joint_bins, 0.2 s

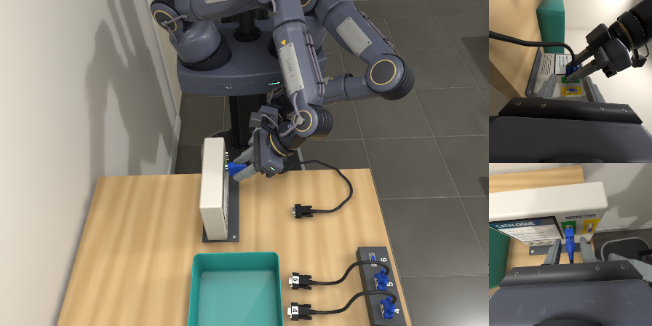R joints -56 84 -56 67 1 79 118, 509 -74 910, -7 -71 -70, -100 9 0, 36. L joints 20 91 25 123 139 94 28, 449 -31 899, 88 -47 11, -12 0 99, 55. Torso joints 536. Camera 1044 -85 1632, -61 3 -79, 10 99 -4

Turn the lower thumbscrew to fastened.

127 127 128 123 128 134 128 116 128 128 128 128 128 128 128 127 128
